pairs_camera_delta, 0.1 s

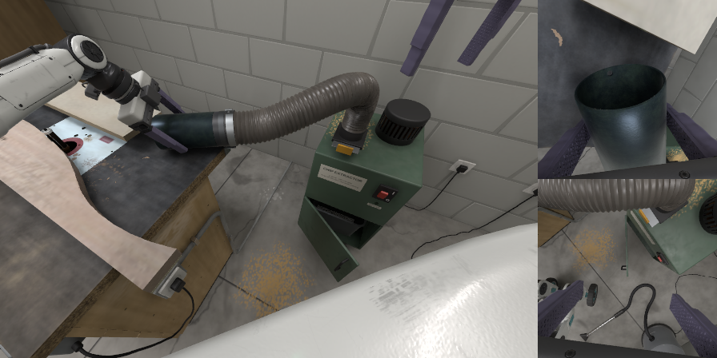R 318 -218 378, 0 62 78, 95 -25 20, 128. L -251 -136 597, 36 34 87, -6 -92 38, 100. Camera 1309, 0 -62 -78

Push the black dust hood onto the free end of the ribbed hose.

L: rotation rx=+0.0 ry=-0.1 rz=+0.0 grip=+12
